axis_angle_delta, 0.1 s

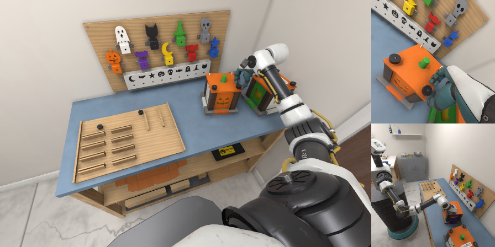R 499 -595 182, 0 0 -100, 98 -21 0, 33, tips 13 23 124, 24 72 126, 6 72 125, -10 40 66, -21 38 55. Base. Head -29 49. Camera 77 -45 641, 55 -31 -77, -48 -88 1

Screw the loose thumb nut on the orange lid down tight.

position: -0.5 0.9 0.0; rotation: 0.12 0.01 0.99 0.8; gripper: 3.4; thumb: 0.2 -0.1 0.0; index: 0.0 0.1 -0.1; middle: 0.0 0.0 0.0; ring: 0.0 0.0 0.0; little: 0.0 0.0 0.0
base: 0.0 0.0 0.0
head: -0.1 -0.2
